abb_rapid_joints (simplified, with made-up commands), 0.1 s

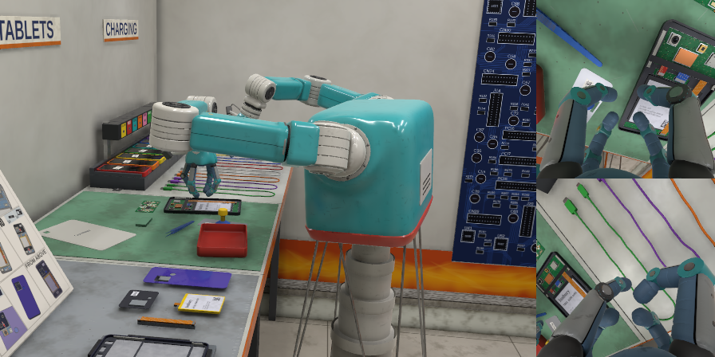R joints 88 58 -64 118 81 -84 -121, 468 -150 915, 33 12 -94, -88 -33 -35, 6, tips 0 0 123, 19 0 91, 0 19 91, -19 0 91. L joints 92 48 -73 107 -83 88 76, 430 121 870, -1 -1 -100, 100 -5 -1, 34, tips 0 27 122, 22 0 121, 0 -21 121, -22 0 122. Torso joints 321. Base. Camera -283 1464 1303, 35 -90 -25, -93 -38 4
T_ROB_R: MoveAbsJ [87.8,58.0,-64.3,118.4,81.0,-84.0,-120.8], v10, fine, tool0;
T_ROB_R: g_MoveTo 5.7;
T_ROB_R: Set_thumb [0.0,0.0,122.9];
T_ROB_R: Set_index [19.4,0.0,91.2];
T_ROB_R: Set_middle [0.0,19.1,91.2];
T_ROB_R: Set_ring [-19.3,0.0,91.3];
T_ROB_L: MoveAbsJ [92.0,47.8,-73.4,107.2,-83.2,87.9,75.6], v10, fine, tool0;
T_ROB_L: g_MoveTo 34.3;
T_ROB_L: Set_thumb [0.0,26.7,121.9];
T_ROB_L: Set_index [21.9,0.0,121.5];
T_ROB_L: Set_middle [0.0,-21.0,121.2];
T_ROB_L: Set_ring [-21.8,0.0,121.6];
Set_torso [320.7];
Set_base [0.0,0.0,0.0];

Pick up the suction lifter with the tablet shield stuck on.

T_ROB_R: g_MoveTo 6.4;
T_ROB_R: Set_index [19.0,0.0,91.7];
T_ROB_R: Set_middle [0.0,19.7,91.5];
T_ROB_R: Set_ring [-19.0,0.0,91.8];
T_ROB_L: MoveAbsJ [91.9,49.6,-73.3,111.1,-83.0,87.4,86.7], v200, fine, tool0;
T_ROB_L: g_MoveTo 19.4;
T_ROB_L: Set_thumb [0.0,14.1,117.6];
T_ROB_L: Set_index [6.8,0.0,114.2];
T_ROB_L: Set_middle [0.0,-6.4,114.0];
T_ROB_L: Set_ring [-6.2,0.0,113.9];
